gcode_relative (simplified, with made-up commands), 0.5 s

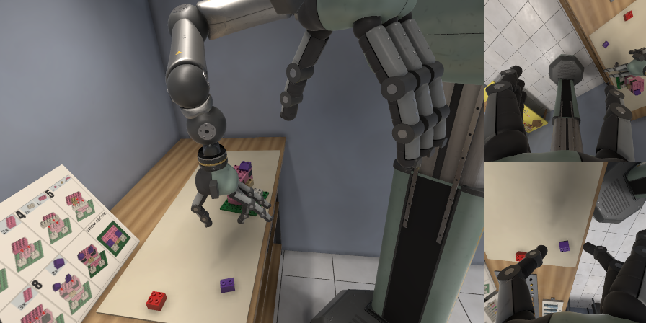R 439 -246 148, -1 -1 -100, -80 61 0, 58, tips 0 -39 145, 23 102 129, 0 37 147, -23 102 129. L 440 50 453, 0 0 -100, 0 -100 0, 126, tips 0 76 145, 23 -74 147, 0 -74 147, -23 -74 147. Base. Camera 673 204 555, -50 -73 -46, -79 60 -11

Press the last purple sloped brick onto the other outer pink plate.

T1 G91 G1 X49.5 Y47.4 Z-63.0 A0.0 B0.2 C5.3 S58.5
T2 G91 G1 X-0.1 Y0.4 Z0.1
